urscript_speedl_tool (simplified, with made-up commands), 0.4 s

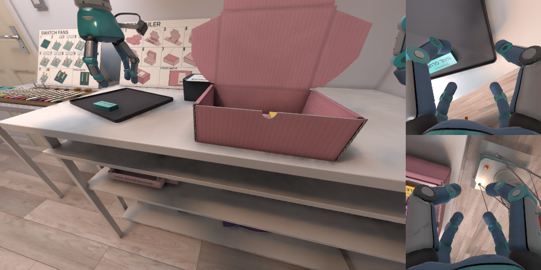R 210 16 109, 0 100 0, -67 0 -75, 46, tips 0 -30 123, 30 0 123, 0 29 123, -30 0 123. L -215 61 360, 0 100 -1, 100 0 -9, 75, tips 0 44 123, 44 0 123, 0 -44 123, -45 0 123. Base. Head 12 32. Camera 955, 0 54 84, 100 0 0

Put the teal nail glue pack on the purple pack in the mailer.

right: speedl(in_tool([0.000, 0.000, 0.000, 0.00, 0.00, 0.00]), a=5)
right: rq_move(162)
right: set_thumb([0.000, 0.000, 0.000])
right: set_index([0.000, 0.000, 0.000])
right: set_middle([0.000, 0.000, 0.000])
right: set_ring([0.000, 0.000, 0.000])
left: speedl(in_tool([0.063, -0.160, 0.024, -0.01, 0.01, -0.90]), a=5)
left: rq_move(103)
left: set_thumb([0.000, 0.000, 0.000])
left: set_index([0.000, 0.000, 0.000])
left: set_middle([0.000, 0.000, 0.000])
left: set_ring([0.000, 0.000, 0.000])
set_base([0.000, 0.000, 0.000])
set_head([0.00, 0.00])
